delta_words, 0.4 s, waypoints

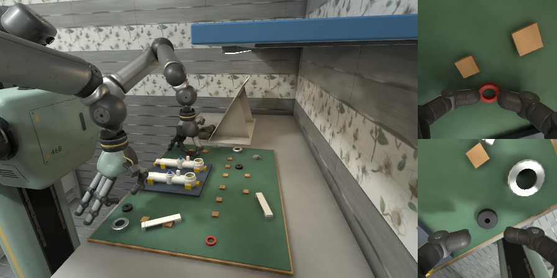R -223 353 479, 0 100 0, -66 0 -75, 33, tips 0 -26 129, 23 101 131, 0 25 131, -23 102 129. L -83 382 797, 0 100 1, 75 0 -66, 16, tips 0 19 129, 23 -95 136, 0 -15 130, -23 -97 134. Base. Camera 397, -1 37 93, 100 2 0

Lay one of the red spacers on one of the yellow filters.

R right 0 close 1t500500500i500502498m500500500r500500500 L right 1 up 11 near 1 cw 2 close 15t500497498i500506504m500504498r500505504 B500500500
